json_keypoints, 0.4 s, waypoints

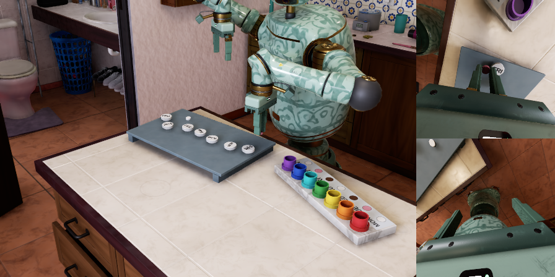R 354 -97 224, 0 0 -100, 0 -100 0, 110. L 399 337 102, 0 -1 -100, 84 55 -1, 17. Base. Camera 974 1479 701, -30 -84 -44, -94 34 -1
{"right": {"points": [354.7, -96.9, 344.4, 354.4, -31.9, 224.4, 354.5, -161.9, 224.4]}, "left": {"points": [399.3, 338.3, 222.4, 414.5, 347.2, 102.3, 383.2, 326.7, 102.6]}, "base": [0.0, 0.0, 0.000]}

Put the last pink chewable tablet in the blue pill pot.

{"right": {"points": [354.7, -96.6, 344.4, 354.4, -31.7, 224.4, 354.5, -161.7, 224.5]}, "left": {"points": [369.1, 472.4, 214.3, 383.3, 481.6, 94.1, 353.6, 462.1, 94.4]}, "base": [-0.1, 0.2, 0.000]}
